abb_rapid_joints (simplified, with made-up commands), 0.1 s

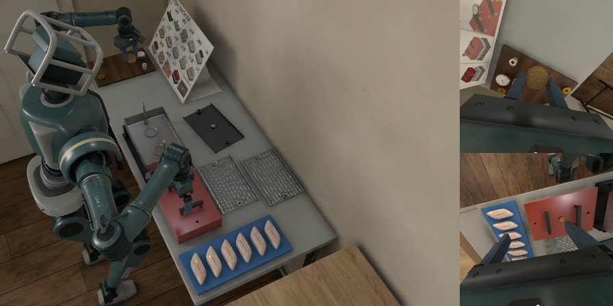R joints 51 102 -35 134 -73 96 -144, 270 -375 1030, 0 0 -100, 0 100 0, 110. L joints 66 83 -68 100 86 -89 -59, 398 473 923, 0 1 -100, -97 -25 -1, 42. Torso joints 378. Base. Camera -24 -1195 2319, 31 55 -78, 89 -46 3
T_ROB_R: MoveAbsJ [50.9,102.2,-35.5,133.5,-73.3,96.2,-144.0], v10, fine, tool0;
T_ROB_R: g_MoveTo 110.0;
T_ROB_L: MoveAbsJ [66.1,83.1,-67.8,99.7,86.2,-88.9,-59.4], v10, fine, tool0;
T_ROB_L: g_MoveTo 42.0;
Set_torso [378.2];
Set_base [0.0,0.0,0.0];

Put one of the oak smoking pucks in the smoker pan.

T_ROB_R: MoveAbsJ [50.8,102.3,-35.7,133.6,-73.5,95.9,-144.0], v10, fine, tool0;
T_ROB_L: MoveAbsJ [72.8,82.0,-70.0,106.7,88.4,-93.6,-52.9], v400, fine, tool0;
T_ROB_L: g_MoveTo 39.5;
Set_torso [379.6];
Set_base [0.1,0.0,0.0];
